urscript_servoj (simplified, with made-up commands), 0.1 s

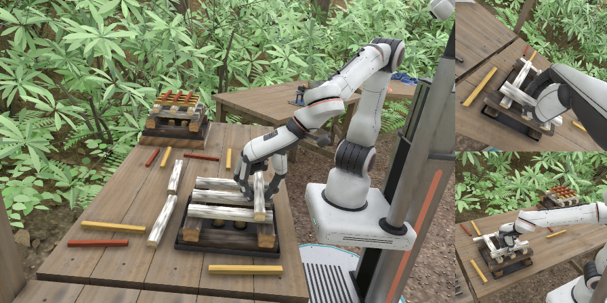R joints -52 -12 119 -53 63 52, 417 314 135, -1 0 -100, 100 0 -1, 25, tips 22 43 176, 34 89 178, 9 89 177, -14 62 79, -31 59 72. Torso joints 339. Base. Camera 493 1058 600, 2 -91 -42, -100 -5 6
servoj([-0.9112, -0.2048, 2.0804, -0.9196, 1.1053, 0.9011])
rq_move(209)
set_thumb([0.022, 0.043, 0.176])
set_index([0.034, 0.089, 0.178])
set_middle([0.009, 0.089, 0.177])
set_ring([-0.014, 0.062, 0.079])
set_little([-0.031, 0.059, 0.072])
set_torso([0.339])
set_base([0.000, 0.000, 0.0000])

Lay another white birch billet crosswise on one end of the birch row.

servoj([-0.9047, -0.2176, 2.0422, -0.9122, 1.1510, 0.8454])
rq_move(201)
set_thumb([0.022, 0.041, 0.176])
set_index([0.034, 0.091, 0.178])
set_middle([0.009, 0.091, 0.178])
set_little([-0.030, 0.059, 0.073])
